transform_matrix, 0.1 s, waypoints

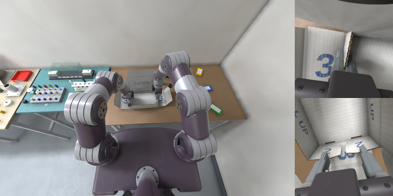R 478 -98 85, -1 -1 -100, 100 2 -1, 67. L 487 137 28, 29 1 -96, 2 -100 0, 7. Base. Camera 8 -2 854, 49 -2 -87, -3 -100 0
right matrix: -0.020 1.000 -0.008 0.478 1.000 0.020 -0.006 -0.098 -0.006 -0.008 -1.000 0.085; gripper: 0.067
left matrix: 0.956 0.024 0.293 0.487 0.022 -1.000 0.010 0.137 0.294 -0.003 -0.956 0.028; gripper: 0.007
base: 0.000 0.000 0.000

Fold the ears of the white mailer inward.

right matrix: -0.009 1.000 -0.005 0.473 1.000 0.009 -0.010 -0.098 -0.010 -0.005 -1.000 0.076; gripper: 0.068
left matrix: 0.959 0.016 0.282 0.487 0.014 -1.000 0.009 0.137 0.282 -0.005 -0.959 0.026; gripper: 0.006
base: 0.000 0.001 -0.001
